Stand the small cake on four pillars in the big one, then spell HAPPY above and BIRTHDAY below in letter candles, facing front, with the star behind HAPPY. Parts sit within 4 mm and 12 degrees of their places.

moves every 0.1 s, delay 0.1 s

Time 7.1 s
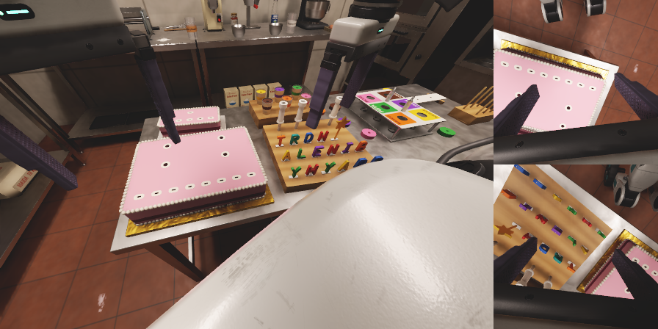C548 R547553335500600500423500437128e608496294 L455543290501600500423501436128e410489231 E461548

hold
R500498500 L500498500
R500492500e500492500 L500492500e500492500
R500485500e500484500 L500485500e500484500
R500479500e500479500 L500479500e500480500
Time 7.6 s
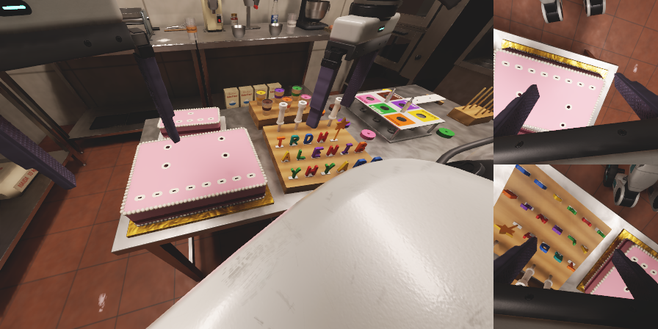C548 R547552335500600500423500437128e608497293 L455542290501600500423501436128e410490231 E461548

R500475500e499478500 L500475500e501478500
R500475500e499478500 L500475500e501478500
R500478500e500479500 L500478500e500479500
R500479500e500479500 L500480500e500479500
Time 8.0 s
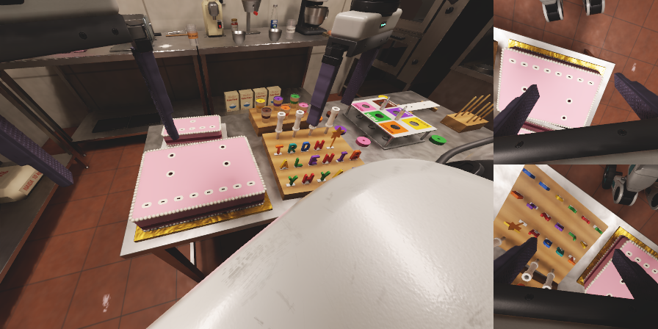C548 R547551336500600500423500437128e608497293 L455541290501600500423501436128e411490231 E461548

R500480500e500480500 L500481500e500479500
R500481500e500480500 L500480500e500480500
R500481500e500480500 L500480500e500480500
R500481500e500480500 L500481500e500480500
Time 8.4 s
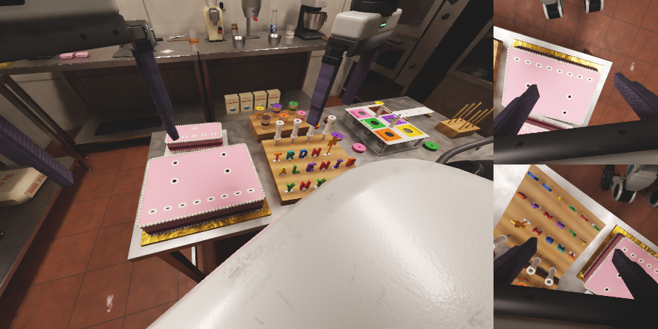C548 R547551336500600500423500437128e608496293 L455541290501600500423501436128e411490231 E461548

R500482500e501481500 L500482500e499481500
R500486500e501482501 L500486500e498482500
R500493500
L500499500
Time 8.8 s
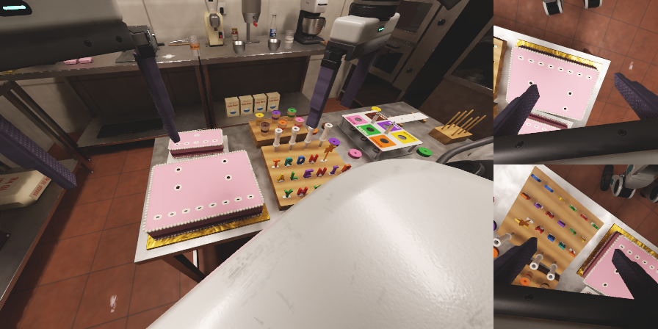C548 R547553336500600500423500437128e608496294 L455543290501600500423501436128e410489231 E461548

hold
hold
hold
L493501494
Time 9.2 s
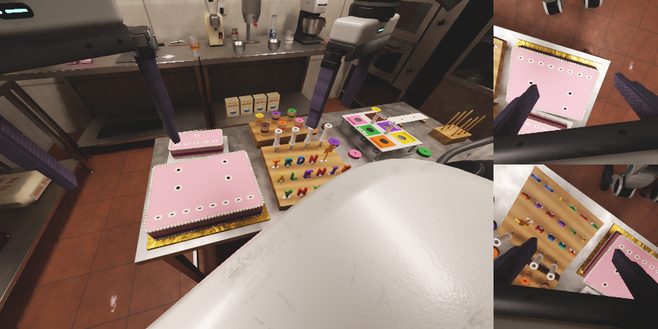C548 R547553336500600500423500437128e608496294 L455542290501600500423501436128e410489231 E461548

R500500500 L484503487
L475505478
L468506472
L464507469e472506466
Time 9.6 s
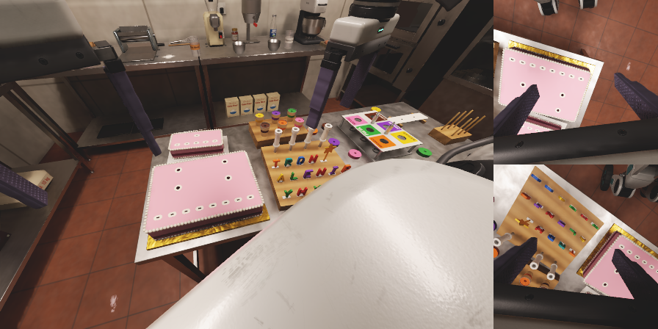C548 R547553335500600500423500437128e608496294 L445545281501600501423501436128e400492222 E461548

L462507468499500501500
L462507467
L463507467
L462507467
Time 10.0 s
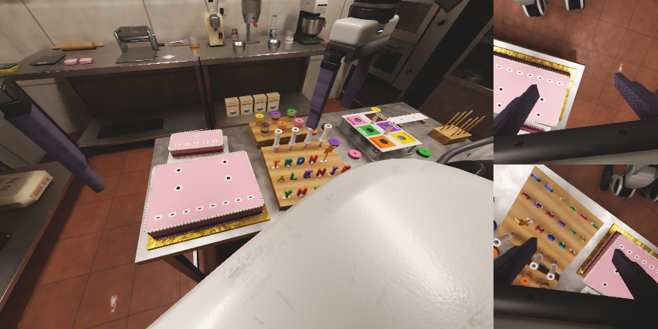C548 R547553335500600500423500437128e608496294 L428548266500600501423500436128e389497204 E461548

L462507467
L463507468e487515458
L463507468e491515458
L462507467e493518459
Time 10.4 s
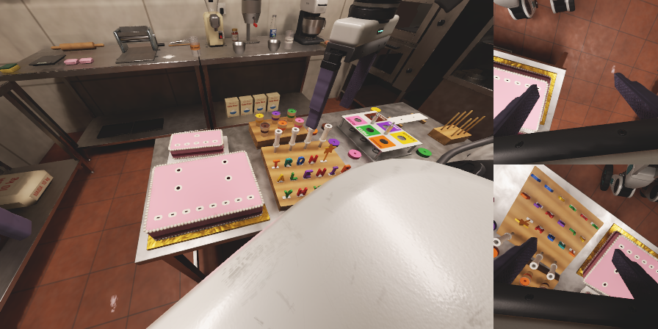C548 R547553335500600500423500437128e608496294 L412551252500600501423501436128e383505186 E461548

L462508467e495520459
L462508468e498519462
L463507468
L464507469
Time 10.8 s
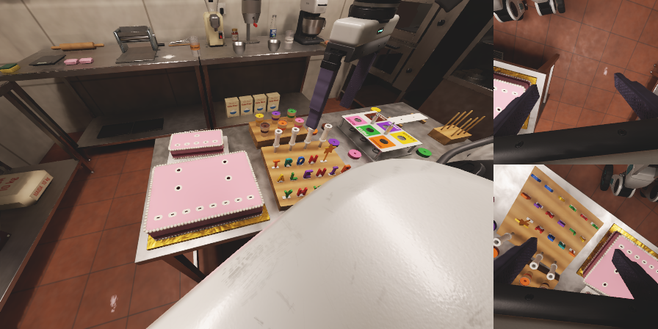C548 R547553335500600500423500437128e608496294 L395555237500600501423501436128e382514168 E461548

L467506471
L474505478
L483503485
L492501493
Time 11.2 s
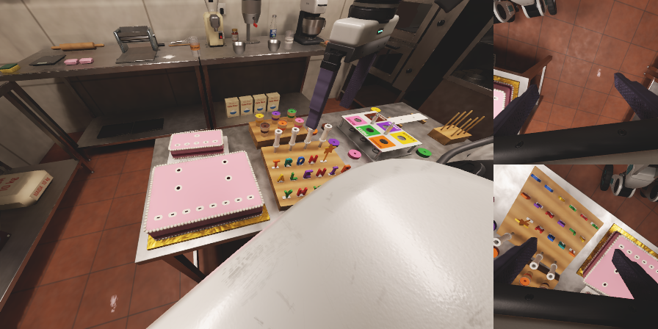C548 R547553335500600500423500437128e608496294 L383558227500600500423500436128e383520158 E461548

L498500498
hold
hold
hold
R501501502500500501500
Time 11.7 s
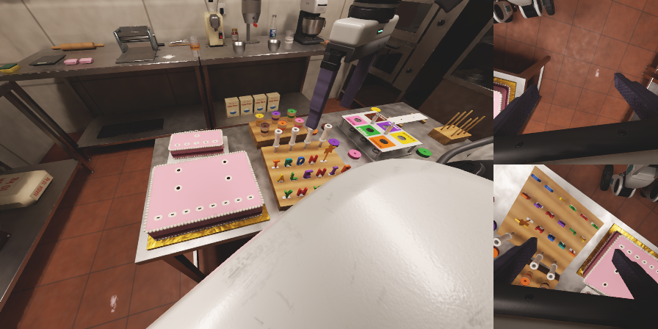C548 R547553335500600500423500437128e608496294 L383558227500600500423500436128e383520158 E461548

R502502504500499502500
R503503506499499503500
R505504509499498505500
R506507512499497506500
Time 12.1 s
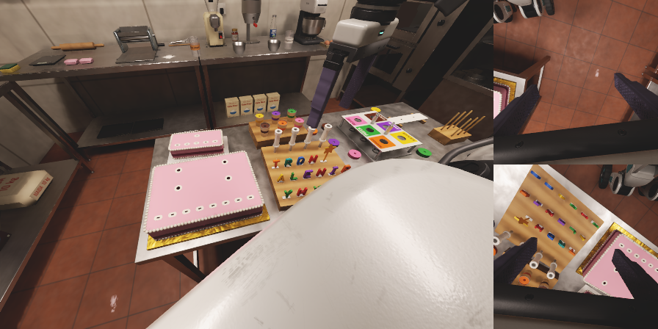C548 R548554338495600499424495435128e610500294 L383558227500600500423500436128e384520158 E461548

R505509513499496507500e508522505 L500500500
R505512515499495507500e508526507
R504515516499494507500e506528509
R502518517499492508500e504528510
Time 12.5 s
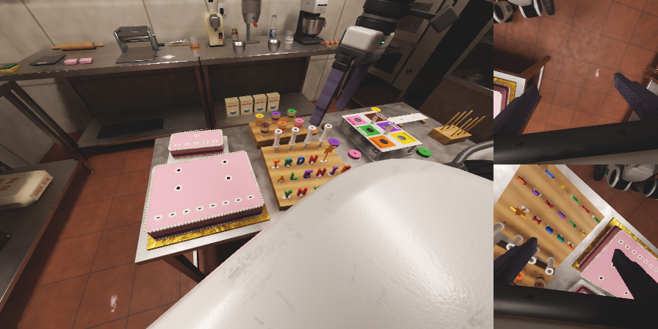C548 R550560345484599496430486430128e614511297 L383557227500600500423500436128e383520158 E461548

R499520518499490508500e502531513
R496522519500489507500e498529516
R492524519500488506500e494528519
R488524518500486505500e491527521
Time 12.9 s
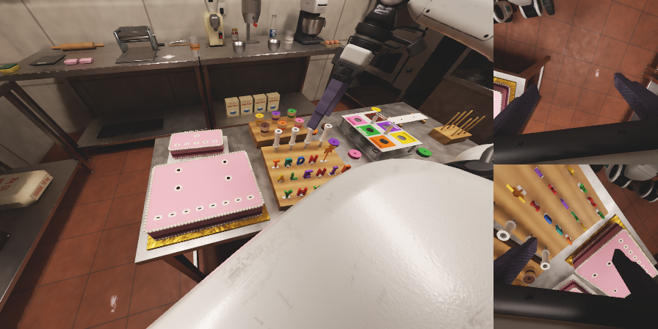C548 R549568352474596492443478421128e614521301 L383557227500600500423500436128e383520158 E461548

R485523518501484504500e488523523
R483522519503483502500e485517523
R481519519504482501500
R481516519504482499500
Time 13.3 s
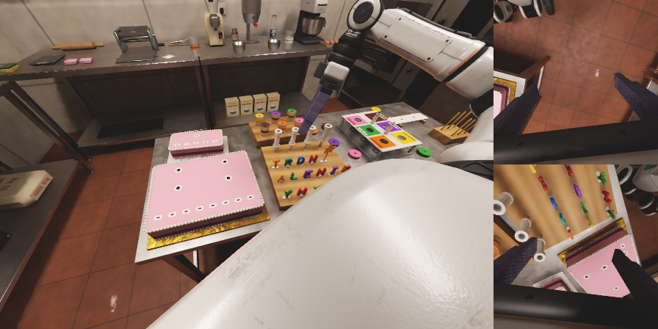C548 R542578360472595487466477409128e608531311 L383557227500600500423500436128e383520158 E461548

R481513519505482498500e477504523 Le501500500
R483509519506482496500e478496520 Le500501500
R485504521507482495500e476493520
R488501520507484494500e478491517 Le500500500
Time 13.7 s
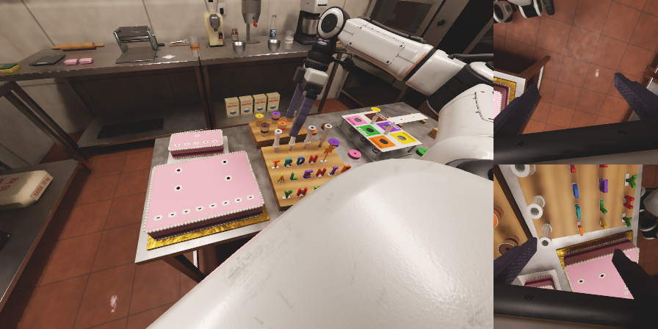C548 R534583369479597487493485401128e598533321 L383558227499600500423500436128e383520158 E461548

R492498519507485494500e481488512
R495494519507487494500e483487510
R497492517506489494500e485487508 Le501497499
R499492516506491494500e487486506
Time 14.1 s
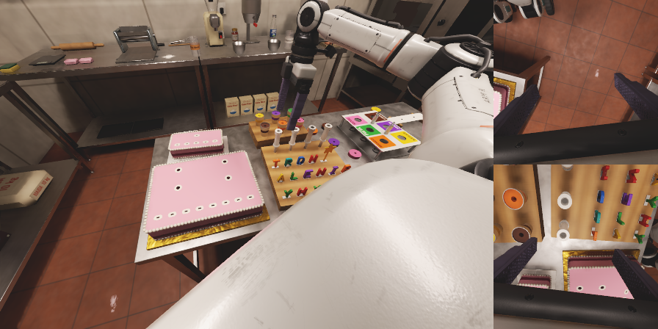C548 R531581377491599493513494401128e589528328 L383557227500600500423500436128e383520158 E461548

R501492513505493494500e490489504
R501493510504495495500e492492503
R500495507503496497500e495494502
R500497505502498499500
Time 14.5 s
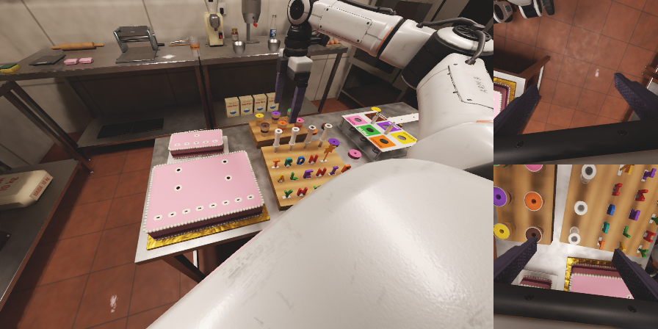C548 R531578382499600499523499403128e584523330 L383557227500600500423500436128e384520158 E461548

R501499502
hold
hold
hold
R500507500
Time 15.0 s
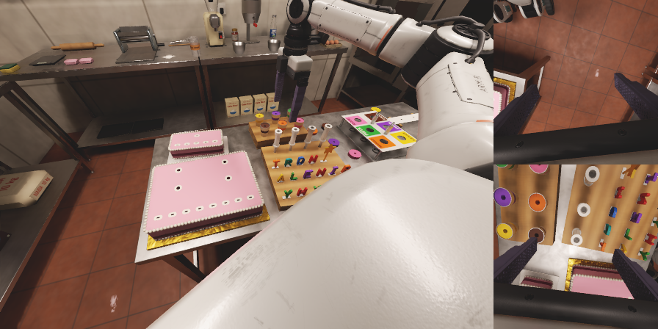C548 R531578383500600500524500403128e583523330 L383558227500600500423500436128e384520158 E461548

R500514500500500500460
R500521499500500499460
R500524499500500500460
R500521499
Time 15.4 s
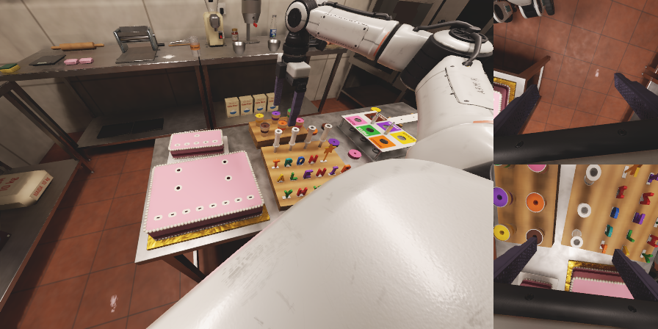C548 R531585383501600500524500403128e584525330 L383558227500600500423500436128e384520158 E461548

R500515500
R499508500500500500460
R500502500500500500460
hold
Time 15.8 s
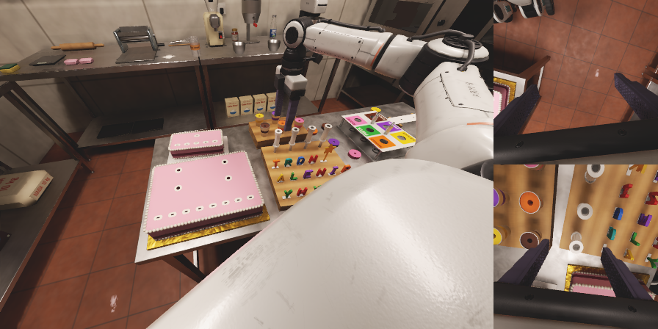C548 R531590383500600500524500403088e584526330 L383557227500600500423500436128e384520158 E461548

hold
hold
hold
R497509498
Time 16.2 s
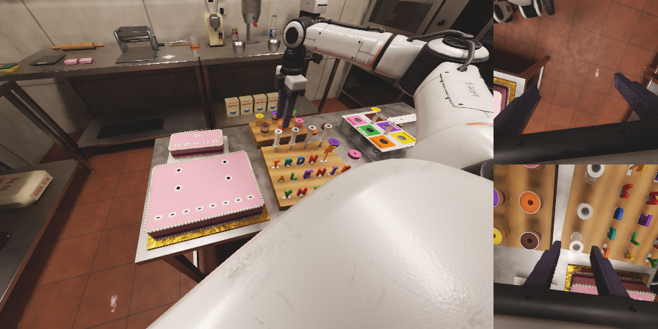C548 R531590383500600500524500403050e584526330 L383558227500600500423500436128e384520158 E461548

R494519497
R495526498
R497528498
R498525499e497503502
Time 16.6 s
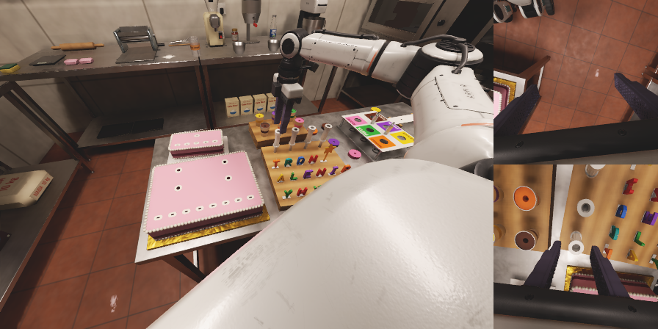C548 R529597382500600500524500403050e584528331 L383558227500600500423500436128e384520158 E461548

R500520500
R500511500
hold
hold
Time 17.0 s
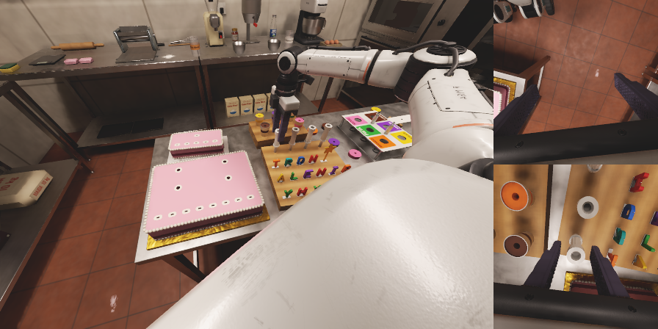C548 R529606382500600500524500403050e584529331 L383557227500600500423500436128e384520158 E461548

R500500500500500500473
hold
hold
hold
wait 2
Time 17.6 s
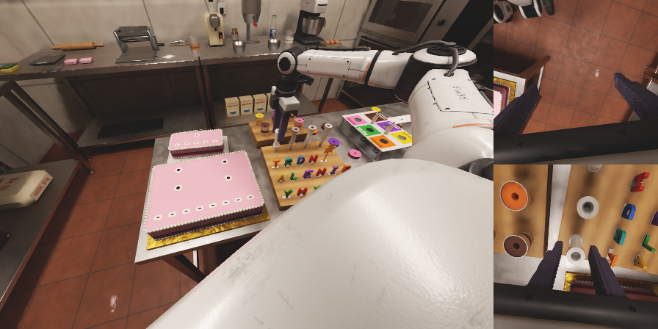C548 R529606382500600500524500403033e584529331 L383557227500600500423500436128e384520158 E461548

hold
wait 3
R500490500
R500479500
R499474500
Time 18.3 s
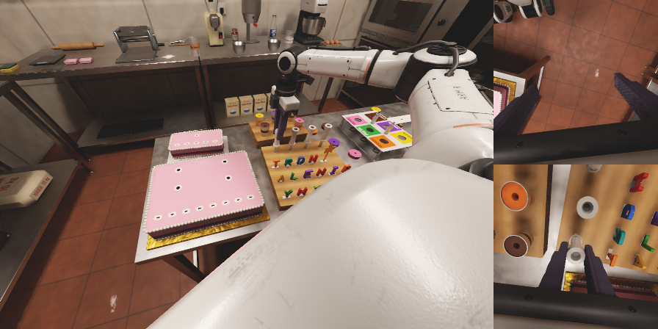C548 R529603382500600500524500403027e584528330 L383557227500600500423500436128e384520158 E461548

R496472499
R487467495
R477464491
R467468487e479484508
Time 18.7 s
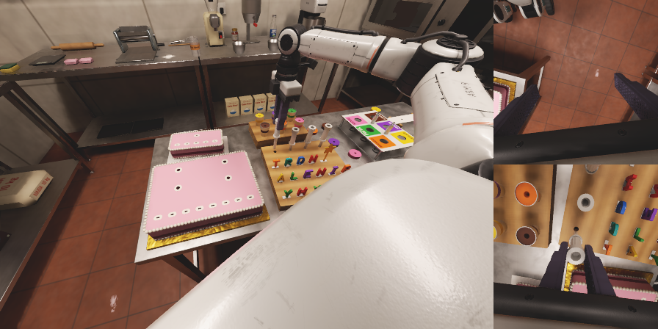C548 R525589380500600500524500403027e581525332 L383557227500600500423500436128e383520158 E461548

R459474484
R455480482
R453486482
R451491481
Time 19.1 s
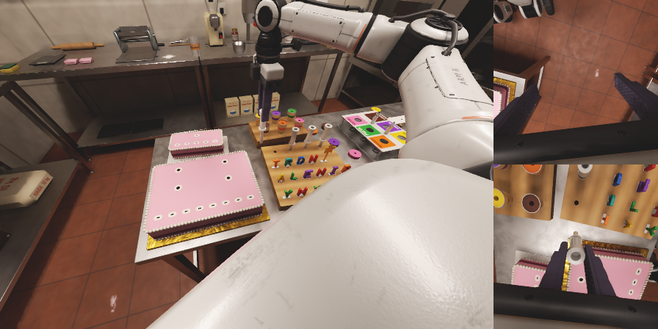C548 R507578373500600500524500403027e569519335 L383557227499600500423500436128e384520158 E461548

R450495481e464490506
R451498481e463490504
R451499482
R451500481
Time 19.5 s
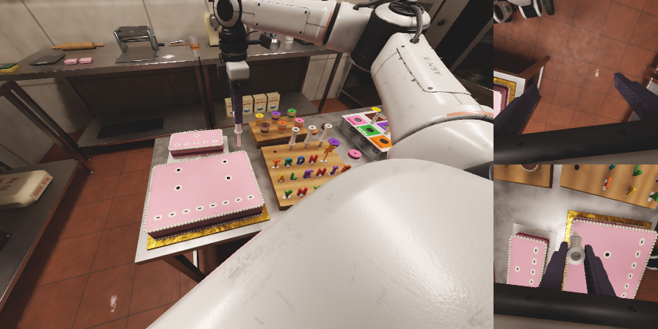C548 R488576366501600500524500403027e556516337 L383557227499600500423500436128e384520158 E461548

R450501481
R450502481
R450503481e455497493
R451504481e455498490
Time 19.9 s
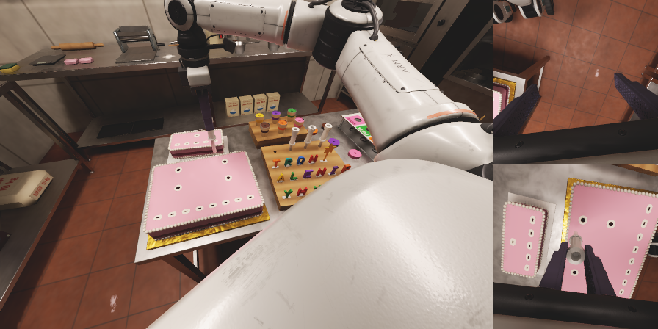C548 R466577357501600500524500403027e537515337 L383557227499600500423500436128e384520158 E461548

R451504481e454501487
R453506482e455504484
R456507484e457506482
R466507487e466506484
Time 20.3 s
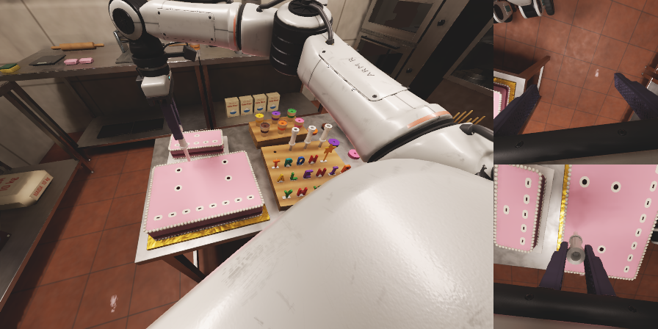C548 R444579349501600500524499403027e516516330 L383557227499600500423500436128e384520158 E461548

R477505491
R489503496
hold
hold
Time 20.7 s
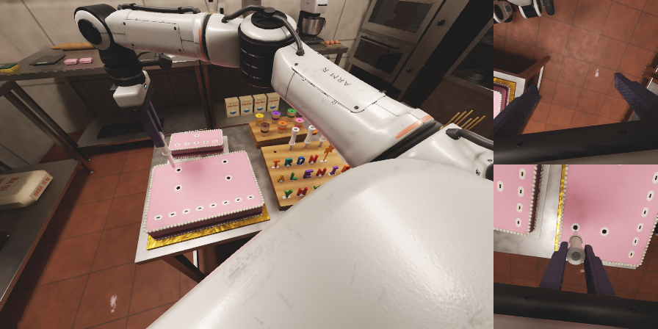C548 R433581344500600500524500403027e505518325 L383557227500600500423500436128e384520158 E461548

hold
R504506502
R508513503
R507516503
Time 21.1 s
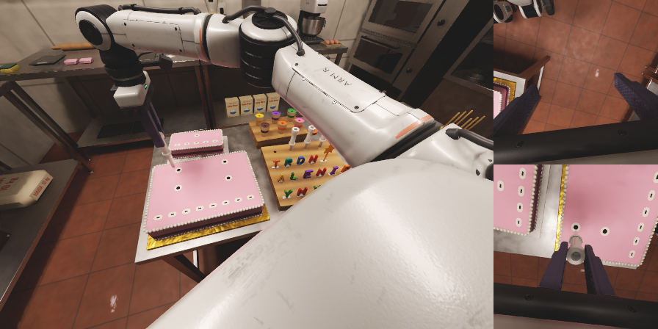C548 R434582345500600500524500403027e506518326 L383557227500600500423500436128e384520158 E461548

R503516502
R501519500
R500521500
R500525500
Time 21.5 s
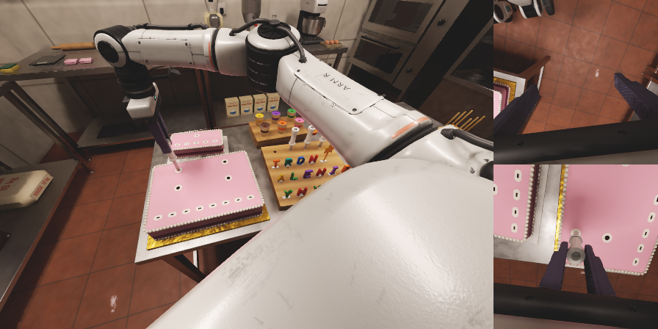C548 R436591345500600500524500403027e509523328 L383557227500600500423500436128e384520158 E461548

R500527500e499509501
R500524500e500509501
R500518500e500509501
R500511500
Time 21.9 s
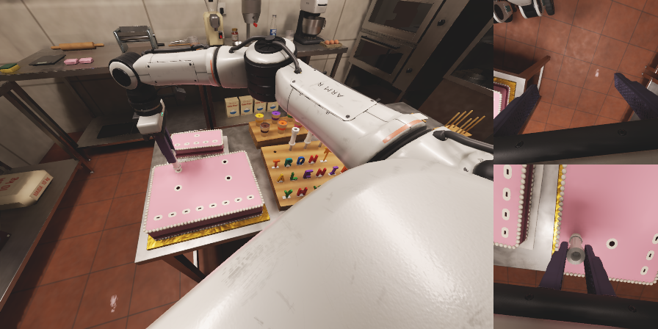C548 R435601345500600500524500403027e508527328 L383558227500600500423500436128e384520158 E461548

hold
hold
R500500500500500500523
hold
hold
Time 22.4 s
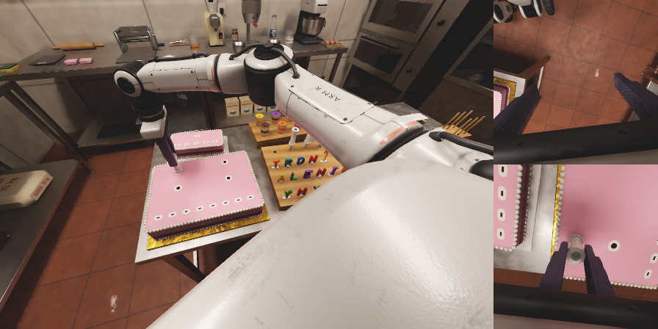C548 R435604345500600500524500403027e508529328 L383558227500600500423500436128e384520158 E461548

hold
hold
hold
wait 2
R501489500
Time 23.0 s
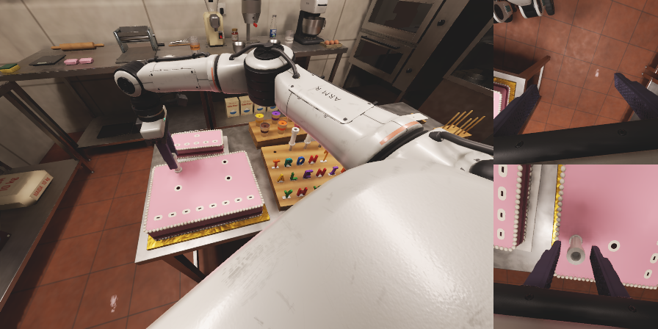C548 R436604345500600500524500403050e508529328 L383558227500600500423500436128e384520158 E461548

R504477501
R512466503
R522462506
R535468511e534479512
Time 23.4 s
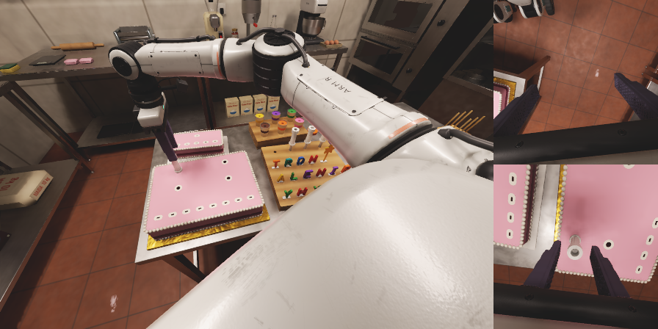C548 R439593346500600500524500403050e511524330 L383558227500600500423500436128e384520158 E461548

R545478515
R550488517
R551494518
R552497518e548497507
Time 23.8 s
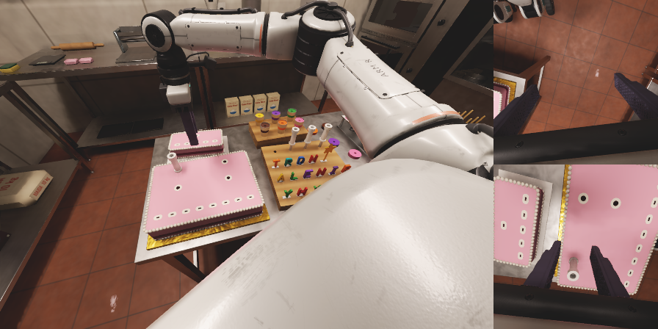C548 R459584353499600500524500403050e530517336 L383557227500600500423500436128e384520158 E461548

R552499518
R551501518
R551502519
R551502519
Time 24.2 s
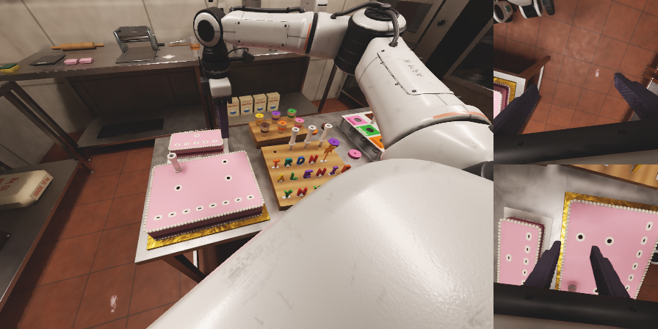C548 R485584362499600500524500403050e556519338 L383557227500600500423500436128e384520158 E461548

R551503518
R551504518e537504492
R551506519
R551507519
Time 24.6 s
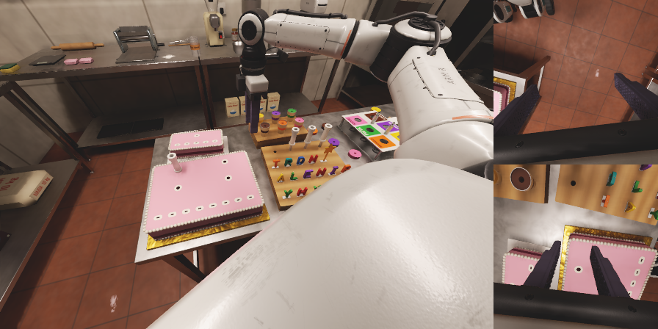C548 R507585371499600500524500403050e573522334 L383557227500600500423500436128e384520158 E461548

R551508518
R551510518
R550512517
R548514517
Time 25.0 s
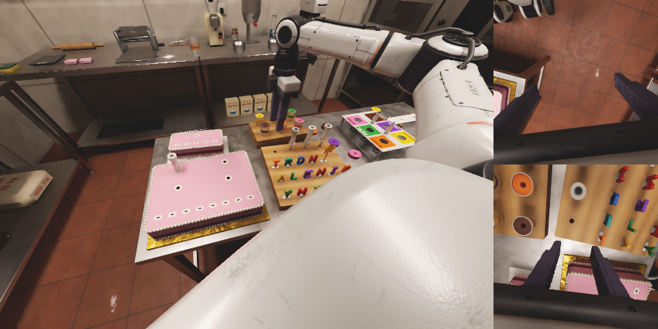C548 R527589378500600500524500403050e584526330 L383557227500600500423500436128e384520158 E461548

R544516516
R534514512
R523510508
R512505504
